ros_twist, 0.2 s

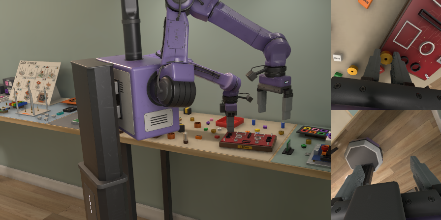R 363 -370 244, 0 0 -100, 0 -100 0, 94. L 516 29 48, 0 1 -100, -56 -83 0, 24. Base. Camera -508 -1185 600, 48 83 -28, 86 -51 -5

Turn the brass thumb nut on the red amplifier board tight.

right_twist: {linear: {x: 0.000, y: 0.000, z: 0.000}, angular: {x: 0.00, y: 0.00, z: 0.00}}
right_gripper: {position: 0.094}
left_twist: {linear: {x: 0.000, y: 0.000, z: 0.000}, angular: {x: 0.00, y: 0.01, z: 1.86}}
left_gripper: {position: 0.035}
cmd_vel: {linear: {x: 0.000, y: 0.000}, angular: {z: 0.00}}
